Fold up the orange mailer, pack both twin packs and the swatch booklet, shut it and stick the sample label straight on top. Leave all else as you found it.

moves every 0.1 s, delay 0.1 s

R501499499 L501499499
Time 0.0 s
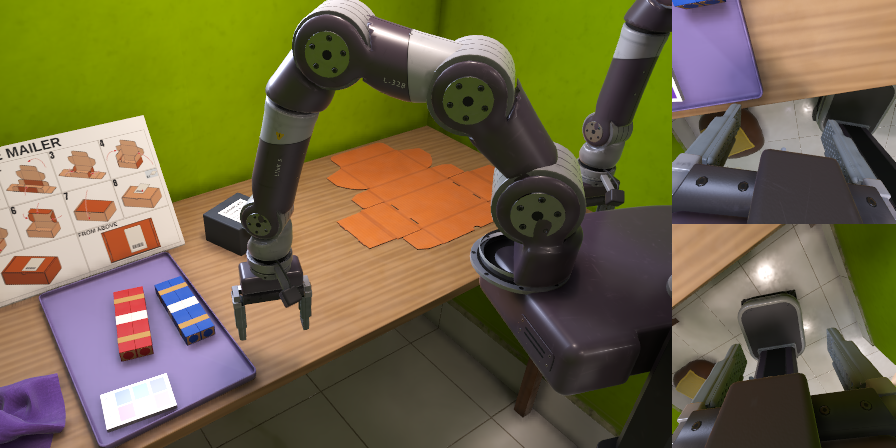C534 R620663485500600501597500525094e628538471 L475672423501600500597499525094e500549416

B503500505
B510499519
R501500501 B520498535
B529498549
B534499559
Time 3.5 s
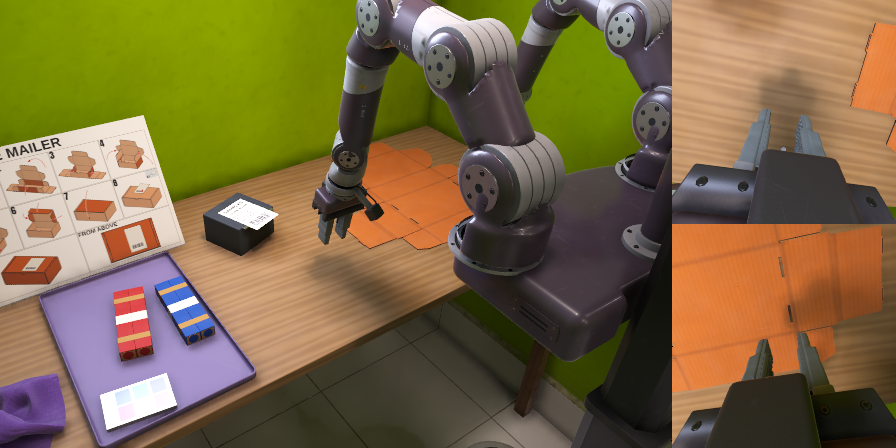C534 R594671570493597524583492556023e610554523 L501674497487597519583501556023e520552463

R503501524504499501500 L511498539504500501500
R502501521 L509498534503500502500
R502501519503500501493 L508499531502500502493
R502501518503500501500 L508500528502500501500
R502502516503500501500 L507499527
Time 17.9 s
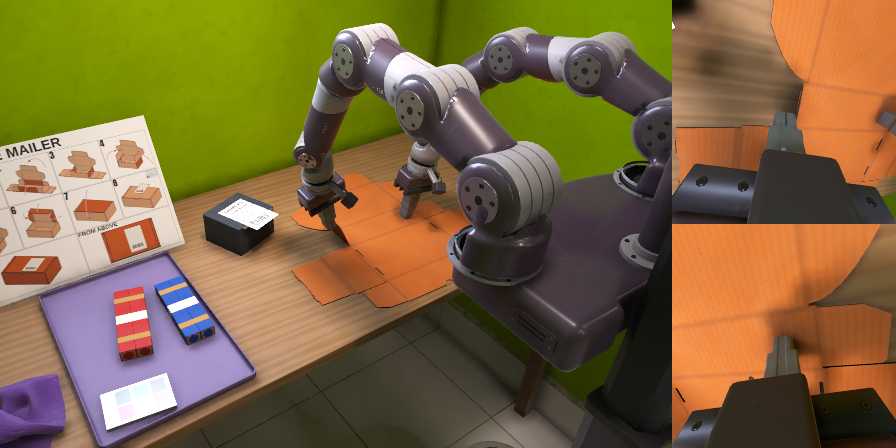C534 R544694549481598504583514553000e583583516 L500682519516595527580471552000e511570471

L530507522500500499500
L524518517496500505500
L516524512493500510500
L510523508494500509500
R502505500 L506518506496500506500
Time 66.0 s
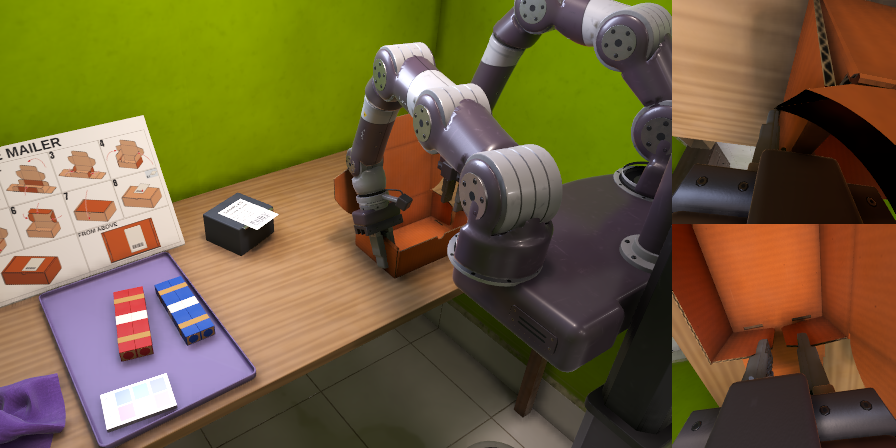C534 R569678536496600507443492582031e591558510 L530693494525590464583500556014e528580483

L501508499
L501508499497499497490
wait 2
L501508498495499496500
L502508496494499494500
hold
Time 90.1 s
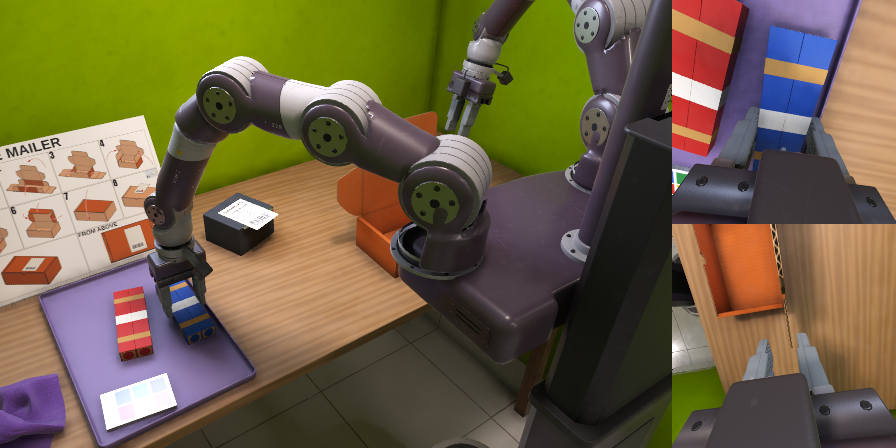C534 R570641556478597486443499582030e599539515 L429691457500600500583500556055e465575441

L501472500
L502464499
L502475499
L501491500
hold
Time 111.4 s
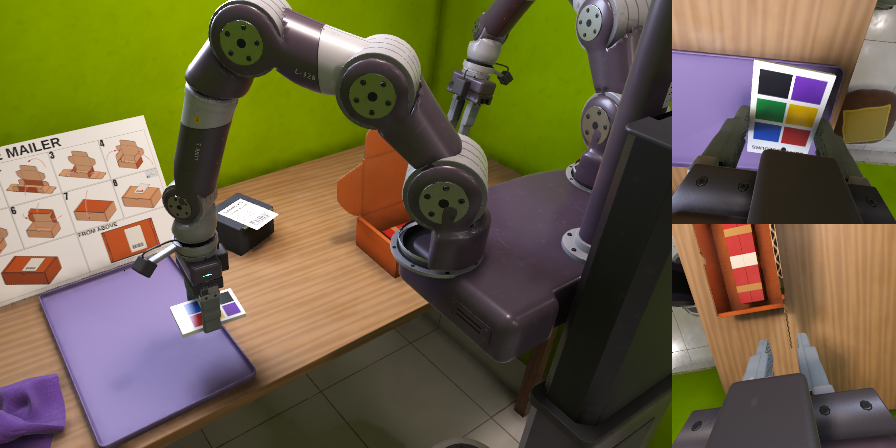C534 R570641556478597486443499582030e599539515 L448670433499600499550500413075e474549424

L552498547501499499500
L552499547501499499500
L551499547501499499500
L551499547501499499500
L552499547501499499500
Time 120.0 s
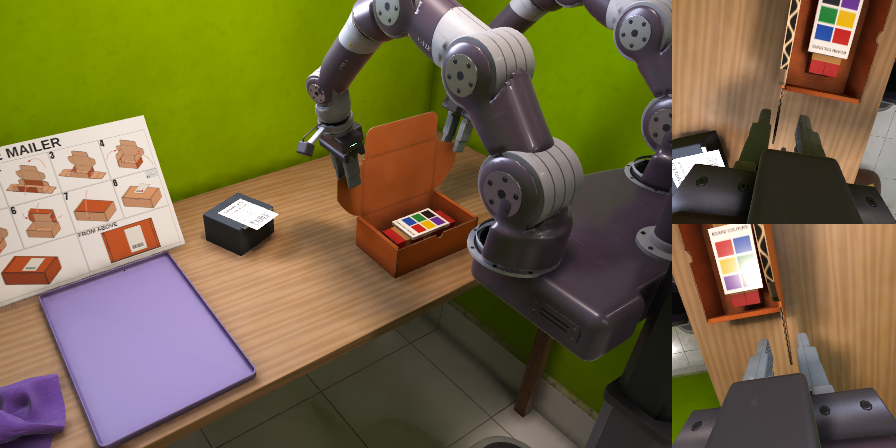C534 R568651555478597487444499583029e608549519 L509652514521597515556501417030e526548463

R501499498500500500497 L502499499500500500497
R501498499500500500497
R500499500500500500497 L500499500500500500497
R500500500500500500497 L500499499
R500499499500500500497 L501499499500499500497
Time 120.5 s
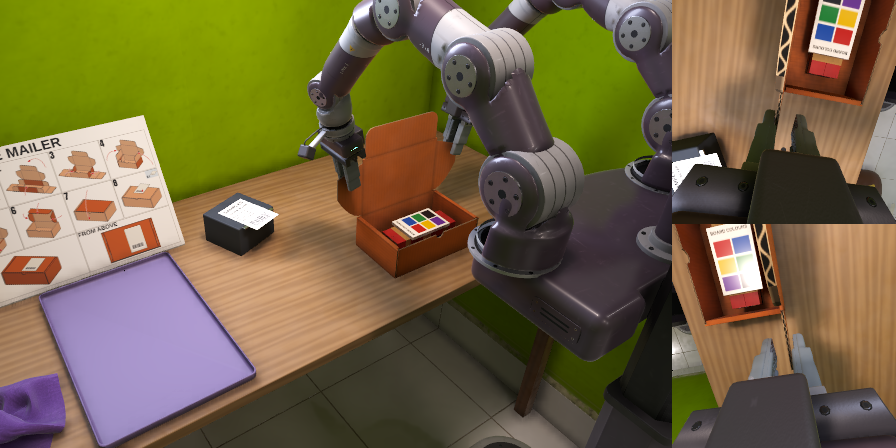C534 R568652555478597487444499583021e608550519 L509653514521597515556501417021e526549463

R501498499500500500497
R501498499500500500497 L501499499501500501497
R501499499500500500497
R501500499501500500497 L501499499500500500497
R500500499501500500497
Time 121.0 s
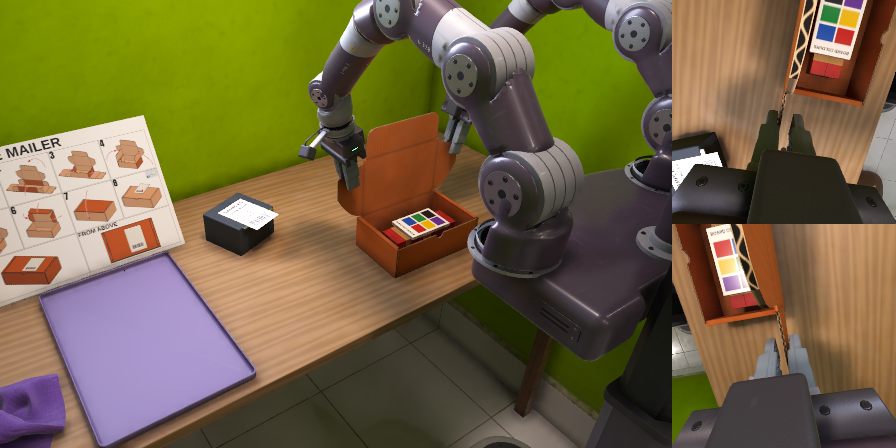C534 R568652555478597486444499583014e608550519 L509653514520597516556502417015e526549463

R500499499500500501497 L500499499500500500497
hold
R501499499500500500497 L501499499500500500497
R501499499
R501499499500500500497 L501499500500500500497
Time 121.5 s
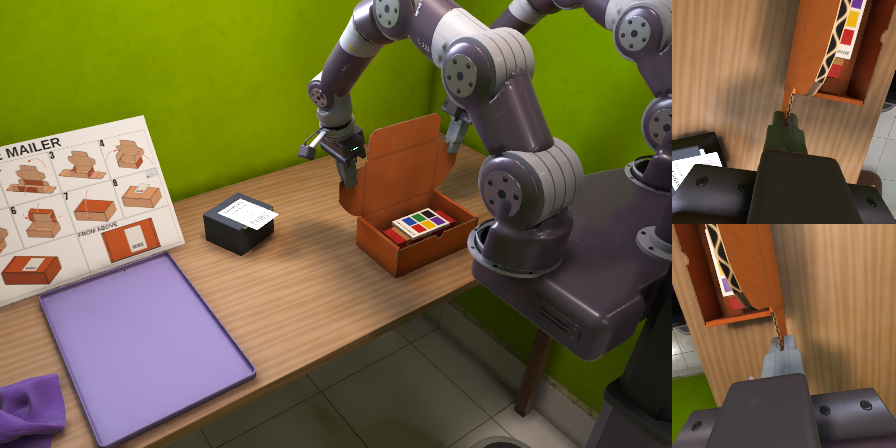C534 R568652555478597487444498583002e608550519 L509653513521597516556502417003e526549463

hold
hold
R501499499500500500507 L501499499501500500507
hold
hold
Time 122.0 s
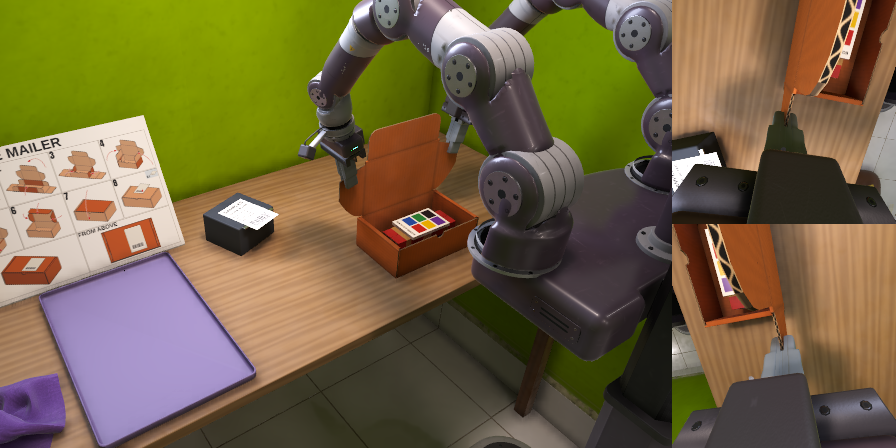C534 R568652555477597487444498583002e608550519 L509653513521597515556501417002e526549463

hold
R501499499499504499500 L501499499500497500500
R503499494499520499500 L505499496500481500500
R505499488499537499500 L510499492500464499500
R505499483499546499500 L515499490500454499500
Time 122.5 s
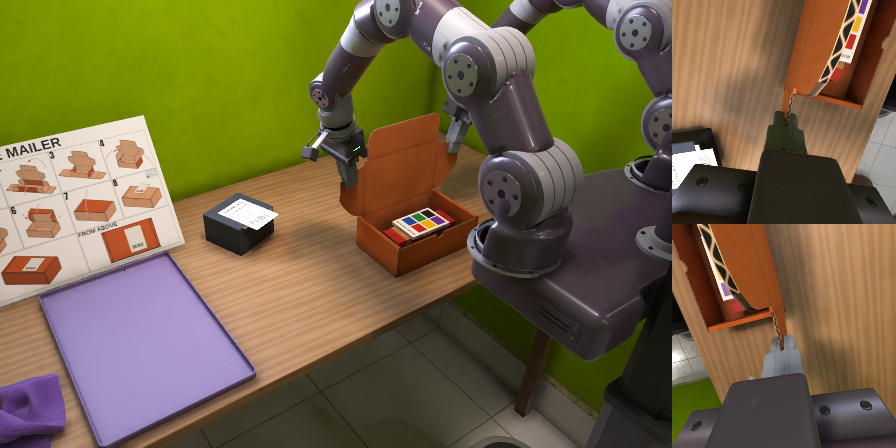C534 R568652554476597489455499589002e609548518 L509653513519597518566501425002e527547462

R503499482499549500500 L517499492500451499500
R501499481501547501500 L518500495502453500500
R499500481502544503500 L518501497504456501500
R499502482504534507500 L517502496507466502500
R501502485507524508500 L515503494510476504500
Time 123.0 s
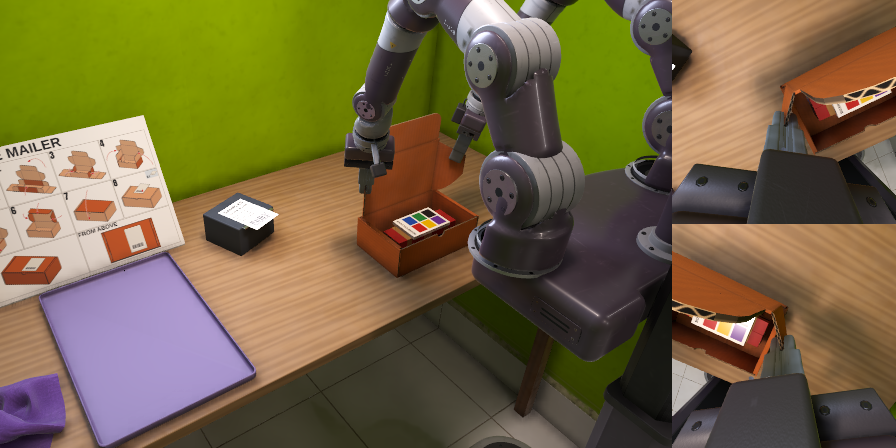C534 R569652545475596514541498591002e608540507 L518654509497596529600502504003e537539459

R504503487508516508500 L513504492510484505500
R505504488507511508500 L510505491510490505500
R505505489507509508500 L509505492510491505500
R503506489506515509500 L510507495511485504500
R500506488505523512500e507511485 L512507497513477501500e520519485
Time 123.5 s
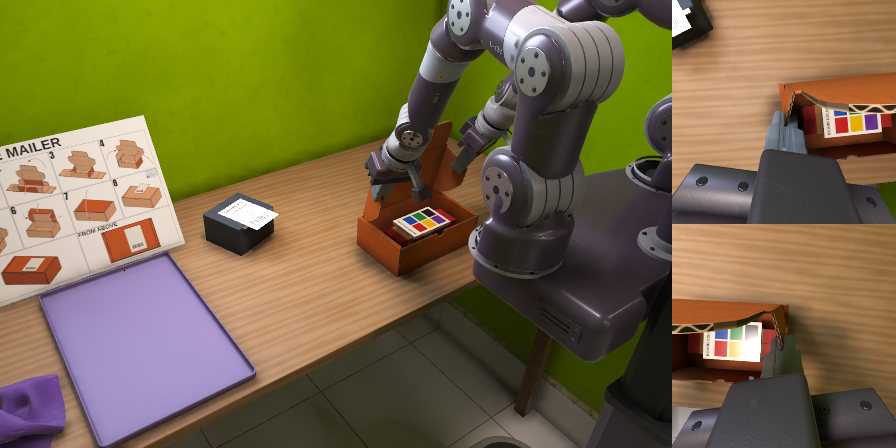C534 R570655538468588536568494573002e616547490 L524656506479588543593505535002e550548444

R499507488504524514500e495502493 L512508497515476500500e516514495
R499508489505522515500e492503496 L511509498516478501500e512512505
R504511490510513514500e493504496 L508512494516487505500e509513515
R508514491516503513500e492510498 L507515490516498511500e505520523
R509517491519498513500 L507517489517502514500
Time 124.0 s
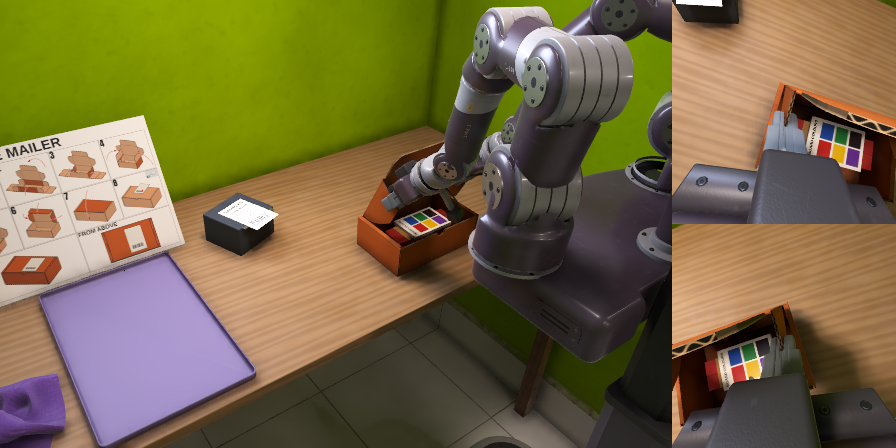C534 R569660532465573559589507545003e612554483 L529661504458573554575494566003e559556443

R508519492520497512500 L506518490517502515500
R507517494519497511500 L504518492515503515500
R506516495517497509500 L503517494513503513500
R504511496511498505500e482533502 L502512495508502508500e504534518
L502505496503501503500e501514510
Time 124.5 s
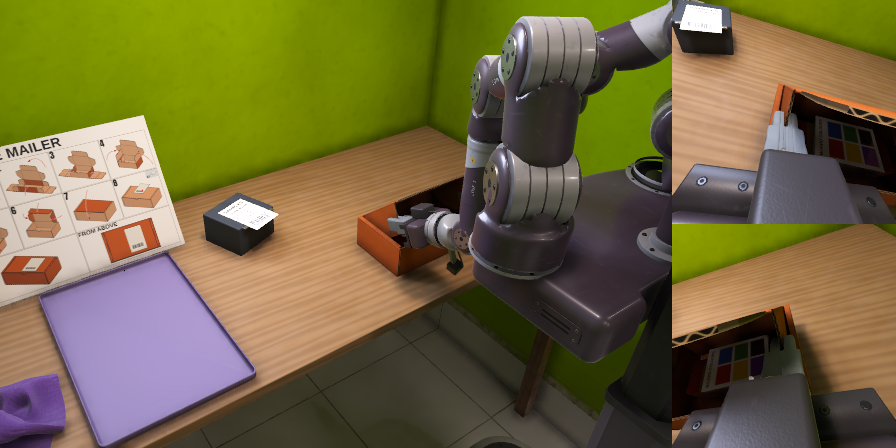C534 R573669529450539577585506552002e602578483 L532670500447539575580494560002e563578456

Le500503502
hold
R501499500500500500490 L501501499499500500528
hold
hold
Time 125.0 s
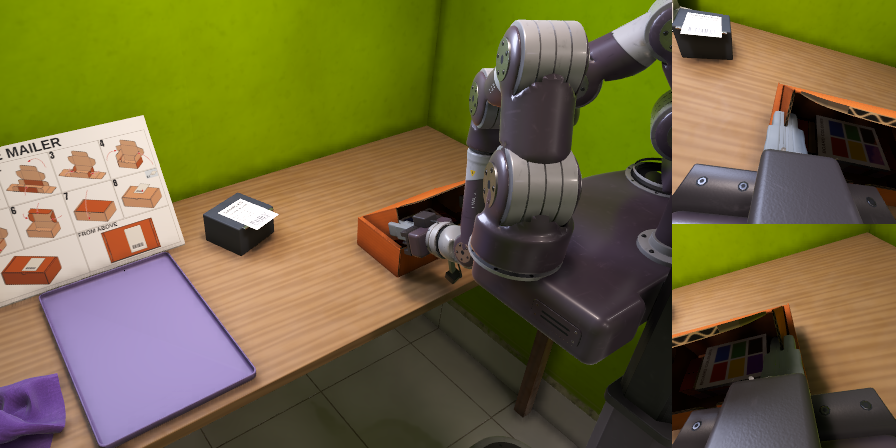C534 R573670528449536578585505553002e600581483 L532671499446535576580495559004e563582458

hold
L501499499501501499500
L500498498504510496500e477501501
L500498497507521492500e445504498
R500500499 L501495491509525488500e422505485
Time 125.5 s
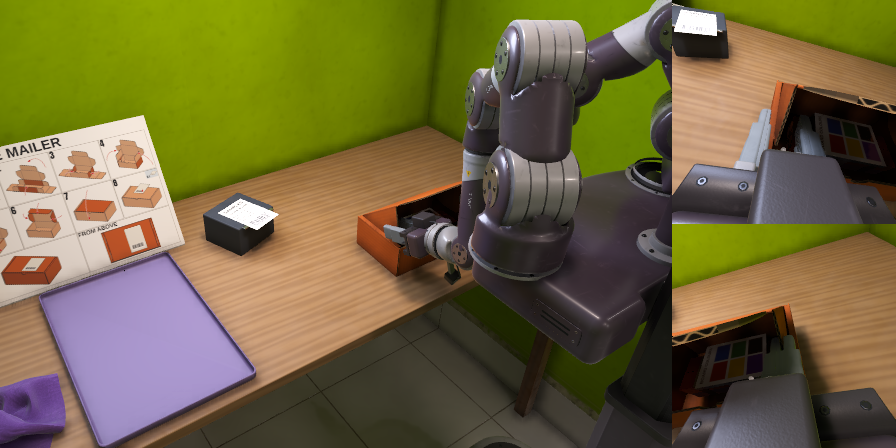C534 R573670528449536578585505553002e600581483 L532671499452536580584492554030e559582459

L501487478510525486500
L493480470509520487500
L479479467505513491500
L475478471496507491488
L484473480484502486500
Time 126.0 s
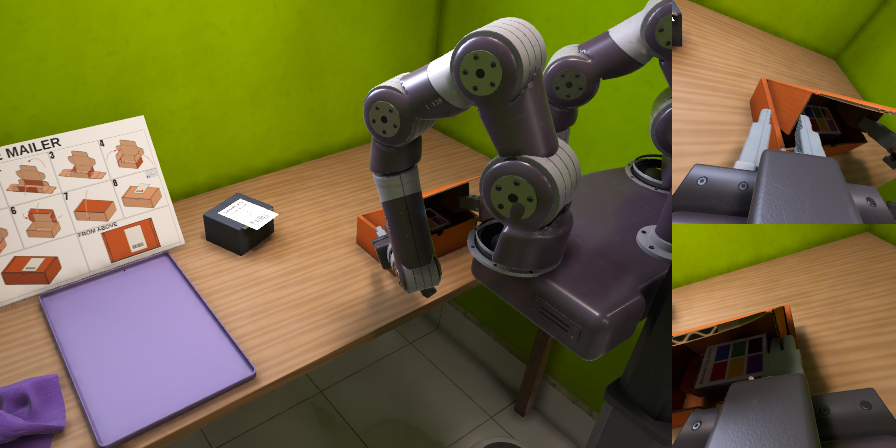C534 R573670528449536578585505553002e600581484 L527664488492531595592467519030e521579439

L497467489476499482480
L507464494472498480500
L513465498470498481493
L518470503472498483500
L525478513475500488500
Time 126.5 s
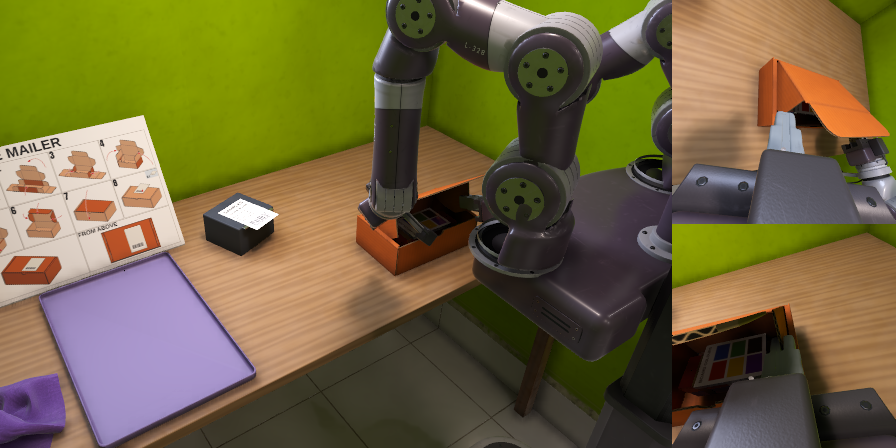C534 R573670528449536578585505553002e600581483 L525647481506570572579453539000e530539433

L533488526479503494500
L540494535482504497500
L544498539484505498500
L543505538488505499500
L540519534493503500500
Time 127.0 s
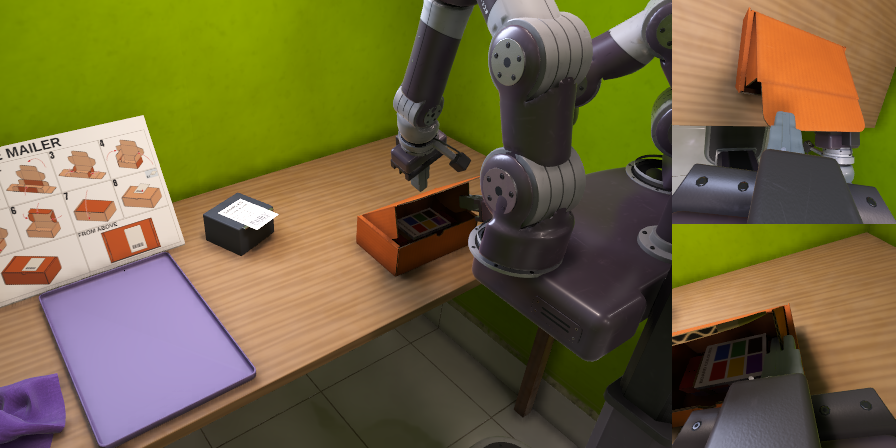C534 R573670528449536578585505553002e600581483 L544641494515591538577465553000e547524447

R500499500500500501528 L531521525497502500500
L516510511
L505501502
hold
R501499499498495503500
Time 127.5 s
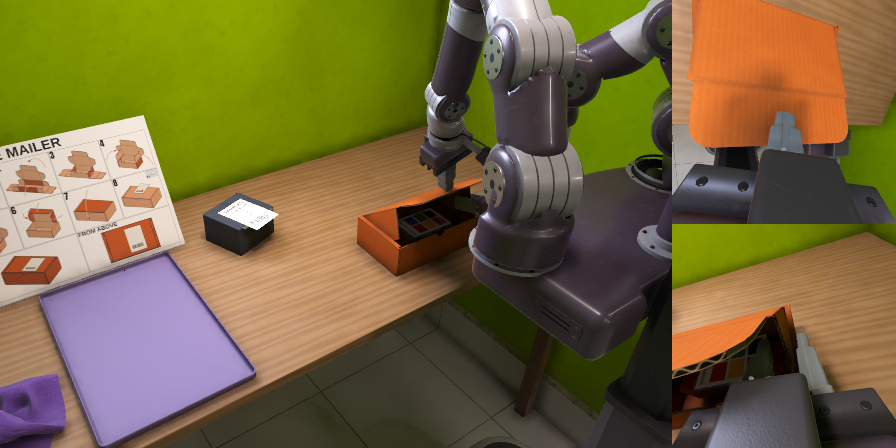C534 R573670528449536578585505553030e600581484 L557648504515594531579470553000e554530459

R502498498494483508500e515503541
R506495496491474512500e529505568
R516488491489474514500e550503575 Le500500500
R526481493490478514500e569497564 L501500500
R532481509494484509500
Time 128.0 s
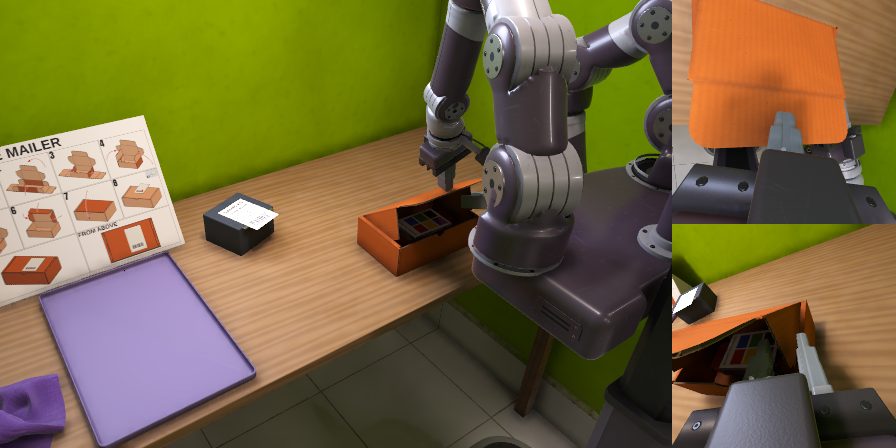C534 R576668527423533555563523574030e613582506 L557648504515594532579469553000e553530459

R531485523500487500491 L503504497
R519489526505486489500 L507518490
R505491524509484481483 L510531485
R494491522511483476500 L509538484
R487491520513481473489 L508540486
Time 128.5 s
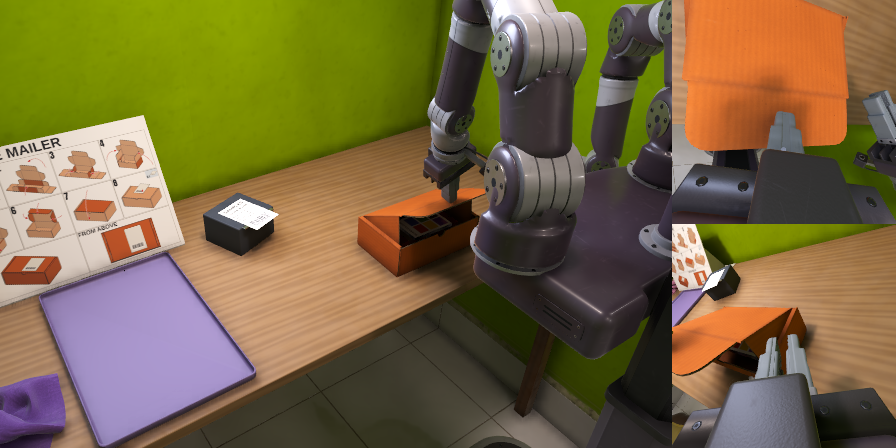C534 R589661536415541532542518589011e639569518 L560656501515594531579469553000e554536460

R483493517513479472500 L505540489
R479495513512478473500 L503534493
R473499509511476476500 L502518496
R467503503510473478500
R461507498508471480500 L500500498
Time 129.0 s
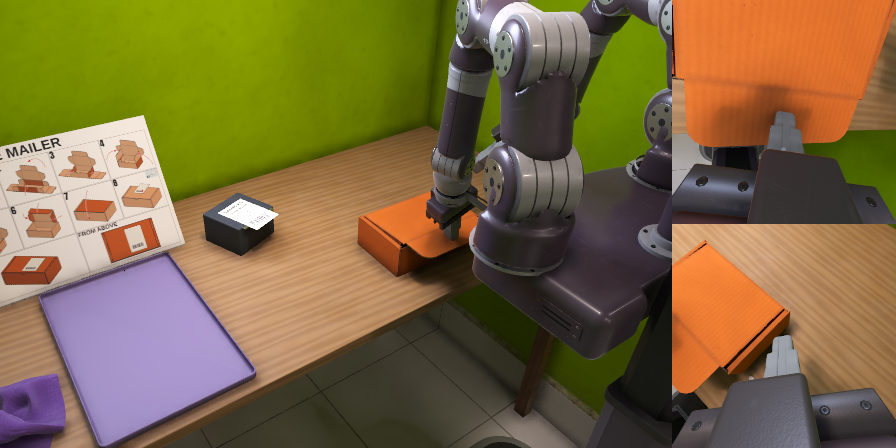C534 R579658546436575513503485599000e625551514 L562674497516594531579469553000e555552463

R457509493506471482500
R457513488505475485500
R457516484504482489500
R457519478502491495500
R463519476501497499500
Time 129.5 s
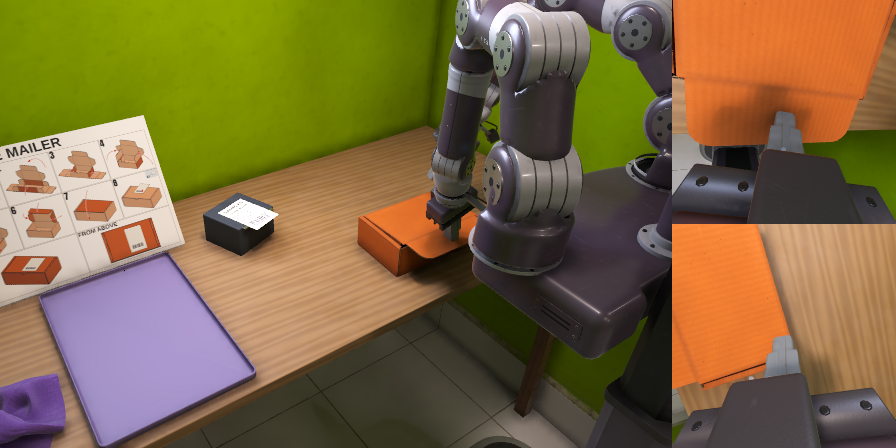C534 R555665543461592496452483586000e601554516 L562674497516594531579469553000e555552463

R480510485
hold
hold
hold
hold
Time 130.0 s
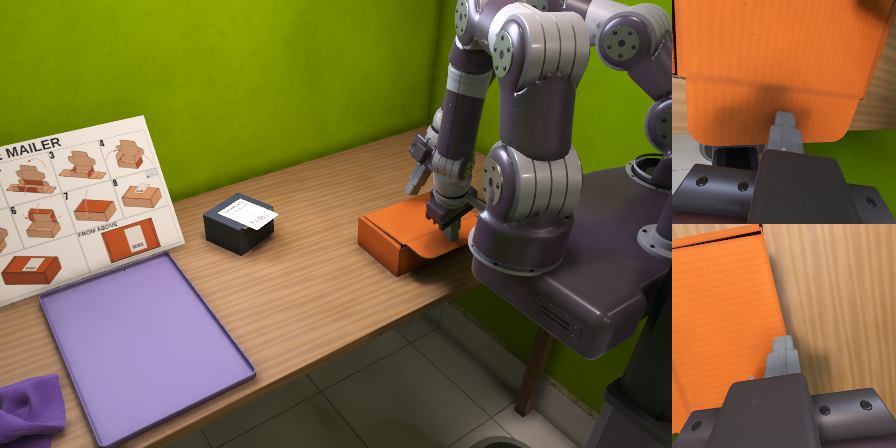C534 R544670537462593496450483585000e593559513 L562674496516594531579469553000e555552463

hold
L501500500
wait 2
R502506500 L502500498
R503512501499500500500 L502500497
R503513501
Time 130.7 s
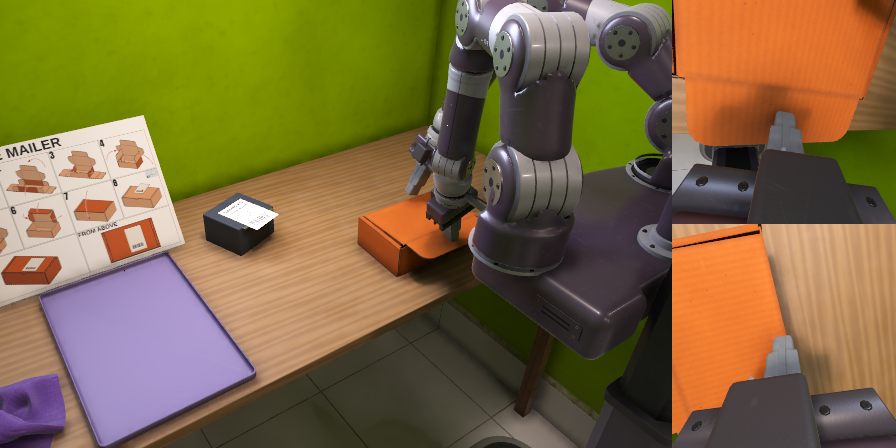C534 R544672538462592496450483585000e593560513 L562675496516594531579469553000e556552463

R502511500 L503501497
R501507499 L509508489
R501507499500500499500 L514515483
L511517487
L505517493e504517498
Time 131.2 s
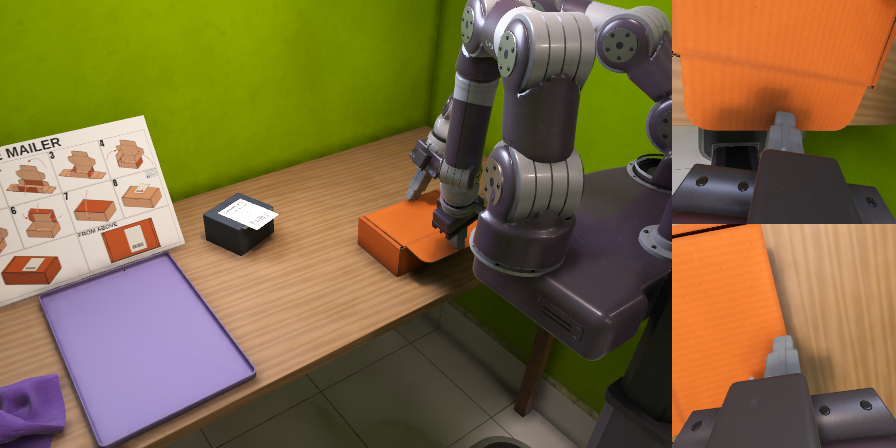C534 R545674538462592495450484585000e592563515 L566678492516594531579469553000e558555462

L502519497
L501519498
L501515498
L501511498
L498505503
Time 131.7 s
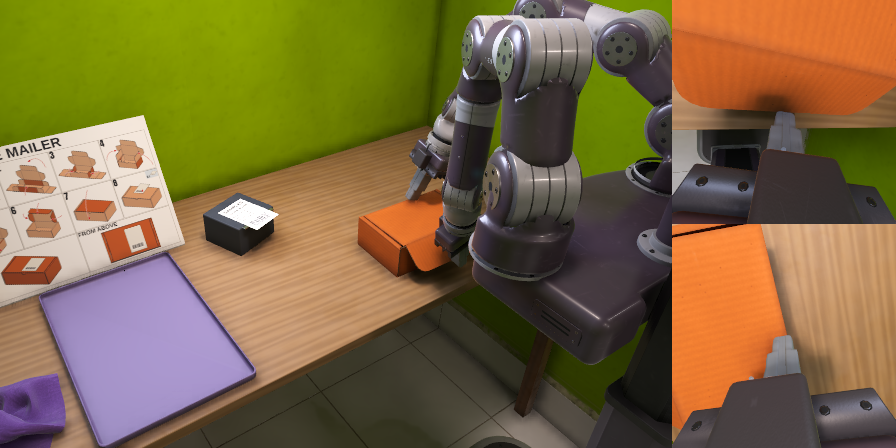C534 R545674538462592495450484585000e593563514 L567687490516594531579469553000e559564462

R501506499 L496500507
L494494509
R501505498 L493489511
R502504497 L493483513
R503503496 L492479515
